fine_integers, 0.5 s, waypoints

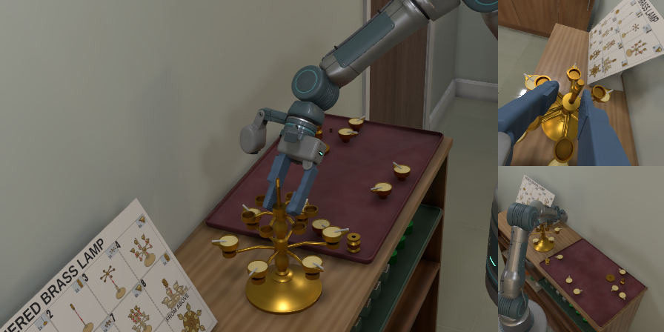R 650 244 1061, 35 62 -71, 88 -47 2, 38. Base. Camera 515 1593 1961, 11 -85 -51, -99 -9 -6
64952,24379,106100,-22197,-13433,-9373,3789,0,0,0

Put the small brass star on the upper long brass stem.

63665,21668,107859,-22097,-13792,-9150,5219,7,23,1
